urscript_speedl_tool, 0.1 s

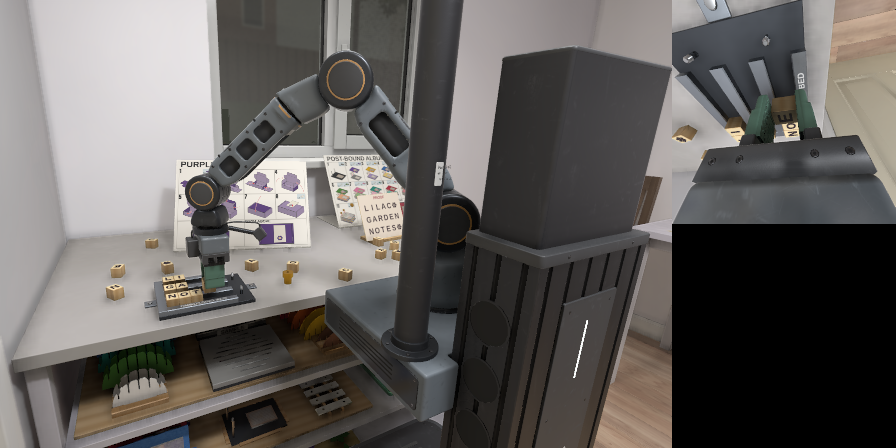R -251 321 727, -1 100 -1, 48 0 -88, 28. Base. Camera 1119, 1 26 97, 100 -3 0

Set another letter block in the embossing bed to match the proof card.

speedl(in_tool([0.000, 0.001, 0.048, 0.00, -0.05, 0.00]), a=5)
rq_move(192)
set_base([0.000, 0.000, 0.00])
